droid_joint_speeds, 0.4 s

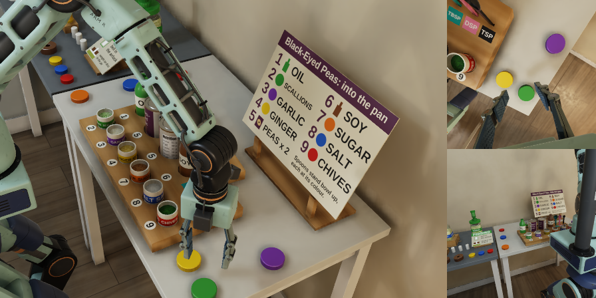R joints 30 38 -23 103 20 44 -107, 369 -363 84, 0 0 -100, 69 -72 0, 68. Torso joints 352. Base. Camera 21 -940 951, 41 64 -65, 86 -50 5

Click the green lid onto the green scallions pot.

[0.16, 0.13, -0.02, -0.05, 0.12, -0.05, 0.10, 0.50, 0.000, 0.000, 0.000, 0.000]
